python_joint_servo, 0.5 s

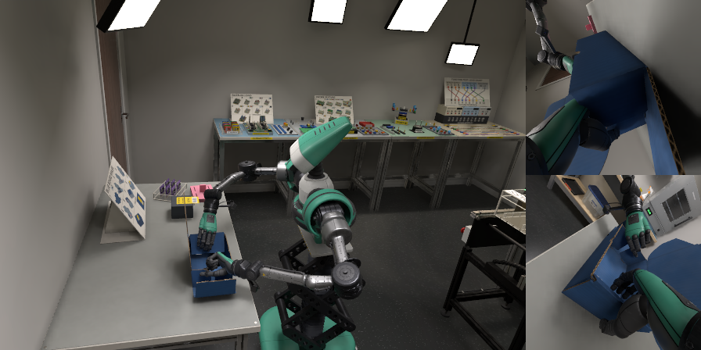R joints 86 32 -83 94 93 -51 -43, 519 34 901, 25 6 -97, -7 100 4, 57, tips 15 12 124, 21 83 125, 4 84 125, -12 80 121, -28 81 109. L joints -1 76 -12 122 64 -4 -73, 535 254 920, 94 7 -34, -9 99 -5, 0, tips 13 -41 123, 17 -52 125, 7 -45 63, -10 -43 56, -22 -41 51. Torso joints 226. Base. Camera 529 1429 1845, -15 -91 -40, -99 14 7
right.servo_j([1.498, 0.561, -1.451, 1.636, 1.620, -0.890, -0.744])
right.gripper.move(0.057)
right.move_thumb(0.015, 0.012, 0.124)
right.move_index(0.021, 0.083, 0.125)
right.move_middle(0.004, 0.084, 0.125)
right.move_ring(-0.012, 0.080, 0.121)
right.move_little(-0.028, 0.081, 0.109)
left.servo_j([-0.023, 1.329, -0.201, 2.125, 1.111, -0.065, -1.266])
left.gripper.move(0.000)
left.move_thumb(0.013, -0.041, 0.123)
left.move_index(0.017, -0.052, 0.125)
left.move_middle(0.007, -0.045, 0.063)
left.move_ring(-0.010, -0.043, 0.056)
left.move_little(-0.022, -0.041, 0.051)
torso.move(0.226)
base.move(0.000, 0.000, 0.000)

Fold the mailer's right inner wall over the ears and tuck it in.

right.servo_j([1.519, 0.595, -1.537, 1.754, 1.264, -0.793, -0.562])
right.gripper.move(0.040)
right.move_thumb(0.015, 0.020, 0.124)
right.move_index(0.021, 0.073, 0.125)
right.move_middle(0.004, 0.076, 0.125)
right.move_ring(-0.012, 0.072, 0.121)
right.move_little(-0.027, 0.075, 0.109)
left.servo_j([-0.052, 1.274, -0.220, 2.097, 1.047, 0.002, -1.318])
left.gripper.move(0.001)
left.move_thumb(0.020, -0.075, 0.104)
left.move_index(0.024, -0.019, 0.104)
left.move_middle(0.006, -0.045, 0.063)
left.move_little(-0.021, -0.041, 0.051)
torso.move(0.225)
